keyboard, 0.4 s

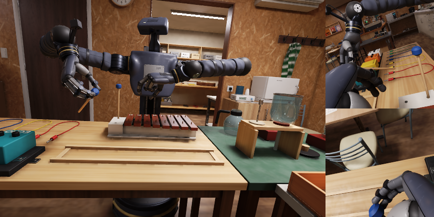R -231 70 534, 72 67 21, -24 51 -82, 21, tips 16 28 124, 24 64 125, 6 64 125, -10 43 56, -22 42 51. L -67 86 681, -50 85 18, 84 43 33, 37, tips 15 -21 124, 24 -73 126, 6 -73 126, -10 -40 66, -22 -39 59. Camera 287, 1 21 98, 100 -7 0

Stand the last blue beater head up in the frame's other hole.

R> d9 r45 w45 k3 q18 l19 x15
